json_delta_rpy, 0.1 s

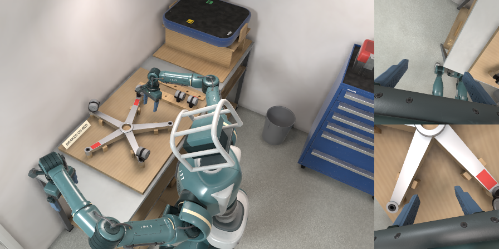R 477 -467 144, 8 18 -98, 90 -43 0, 71. L 508 261 368, 0 0 -100, 0 -100 0, 110. Base. Camera -53 697 1476, 17 -63 -76, -95 -31 5

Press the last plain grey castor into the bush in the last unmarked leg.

{"right": {"position": {"x": -11.4, "y": -19.6, "z": -0.5}, "rotation": {"roll": -0.8, "pitch": 0.1, "yaw": 1.5}}}
